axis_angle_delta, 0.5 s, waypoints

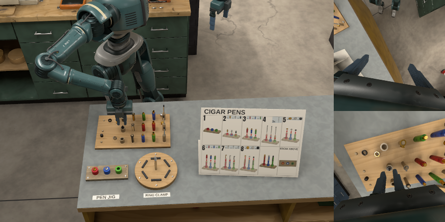R 318 -399 76, 0 -1 -100, 80 60 0, 20. L 479 149 375, 0 0 -100, 0 100 0, 110. Base. Camera 1190 -1234 1441, -40 54 -74, 81 58 -1

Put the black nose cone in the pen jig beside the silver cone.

right position: -0.1 0.1 -2.5; rotation: 1.00 0.00 0.06 0.2
base: 0.0 0.0 0.0
